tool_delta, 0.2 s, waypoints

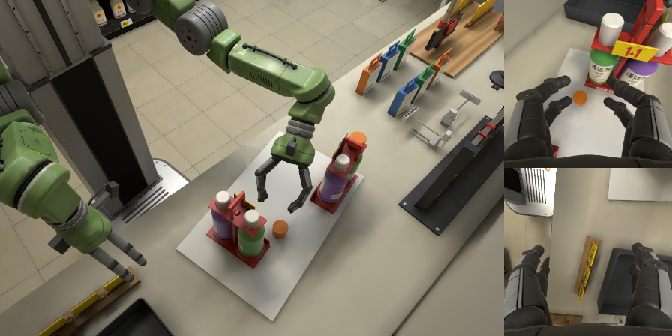R -274 670 261, 8 100 2, 84 -6 -55, 126, tips 18 -74 147, 18 74 147, -18 74 147, -18 -74 147. L 72 681 382, -27 66 -70, -93 1 36, 53, tips 18 34 146, 18 -34 146, -18 -35 146, -18 34 146. Base. Camera 806, 2 82 57, 100 -2 0

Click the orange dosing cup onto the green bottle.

R500500500 L481485523506502494501t500500500i500500500m500499500r500500500 B500500500
